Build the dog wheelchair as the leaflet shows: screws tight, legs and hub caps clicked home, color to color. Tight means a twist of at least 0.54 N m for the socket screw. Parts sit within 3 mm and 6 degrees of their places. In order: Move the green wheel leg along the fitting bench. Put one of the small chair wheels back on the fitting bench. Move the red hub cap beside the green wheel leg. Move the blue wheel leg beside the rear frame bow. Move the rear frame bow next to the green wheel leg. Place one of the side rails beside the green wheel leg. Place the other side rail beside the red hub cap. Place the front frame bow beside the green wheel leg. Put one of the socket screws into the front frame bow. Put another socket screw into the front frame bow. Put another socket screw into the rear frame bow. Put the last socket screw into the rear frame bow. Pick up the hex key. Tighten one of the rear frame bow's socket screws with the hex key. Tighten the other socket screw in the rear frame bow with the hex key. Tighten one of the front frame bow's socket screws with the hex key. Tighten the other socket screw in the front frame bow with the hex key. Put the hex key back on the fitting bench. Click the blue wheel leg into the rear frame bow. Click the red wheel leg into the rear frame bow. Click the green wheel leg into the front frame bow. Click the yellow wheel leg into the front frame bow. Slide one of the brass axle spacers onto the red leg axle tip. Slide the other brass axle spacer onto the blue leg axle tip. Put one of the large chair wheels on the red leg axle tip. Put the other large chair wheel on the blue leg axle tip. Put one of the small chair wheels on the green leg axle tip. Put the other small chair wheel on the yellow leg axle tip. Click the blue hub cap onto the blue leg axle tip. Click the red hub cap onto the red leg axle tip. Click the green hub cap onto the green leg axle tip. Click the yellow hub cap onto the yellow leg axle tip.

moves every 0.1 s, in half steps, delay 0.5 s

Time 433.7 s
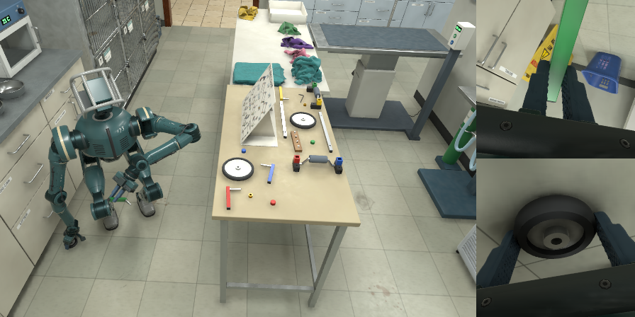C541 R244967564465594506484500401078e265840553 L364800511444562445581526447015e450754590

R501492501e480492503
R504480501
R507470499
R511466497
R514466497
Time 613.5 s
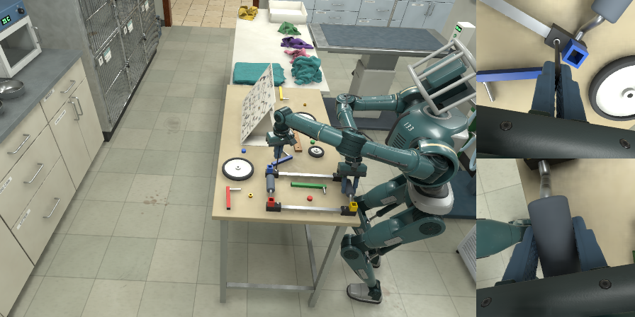C541 R630756495499591458400501504035e637705593 L553737526500600498401500488004e606673474

L504502493500616500500
L503502492500616500500
L500502492500616500500
L497502491500616500500
L496502493500616500500
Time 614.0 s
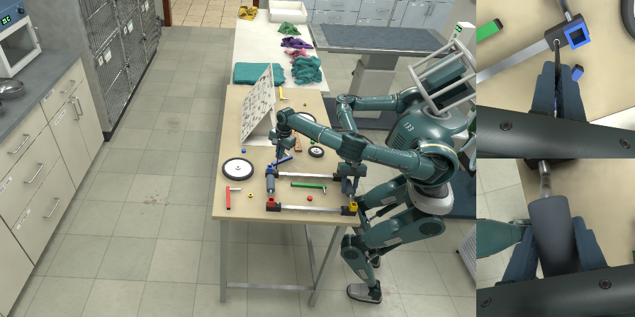C541 R630756495499591458400501504035e637704593 L555737525499600499450500587004e605674469

L494502494499614501500
L494502494499616501500
L493502496500616500500
L492502497500616500500
L492502500500616500500e500502508
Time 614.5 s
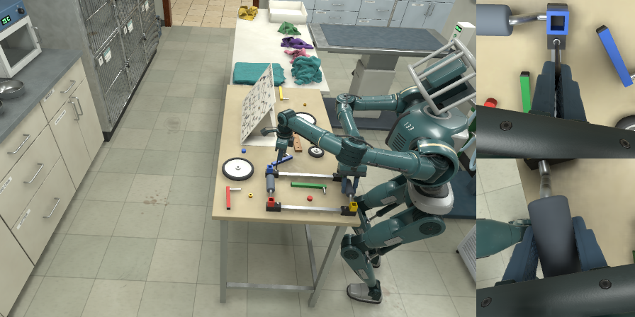C541 R630756495499591458400501504035e637704593 L556737523499600500544500590004e605677466

L491502503500618500500
L491502503500616500500
L493502504501616501500
L494502506501616501500
L496502507500616500500
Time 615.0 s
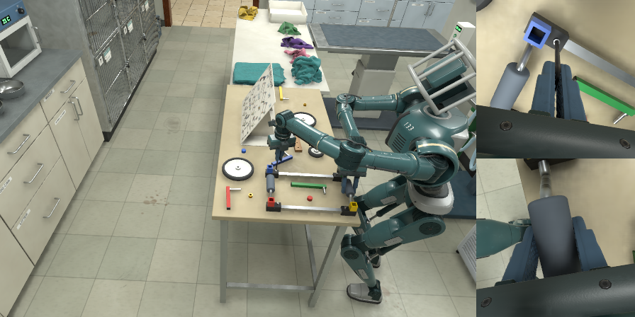C541 R630756495499591458400501504035e637704593 L554738522500600500600500493004e604679467

L497502508500614500500
L500502508500606500500
L501500507500590500500
L501496504500552500500
L501492501500512500500
